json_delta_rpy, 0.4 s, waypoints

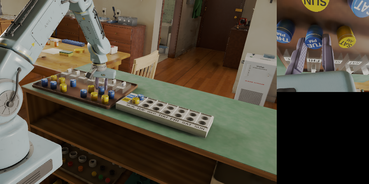R 586 51 47, 0 0 -100, -39 92 0, 29. Base. Camera -247 -546 469, 83 39 -39, 45 -89 8

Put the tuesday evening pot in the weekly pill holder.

{"arm": {"position": {"x": 5.9, "y": -46.3, "z": 44.2}, "rotation": {"roll": -0.1, "pitch": 0.0, "yaw": -6.8}, "grip": 0.35}}
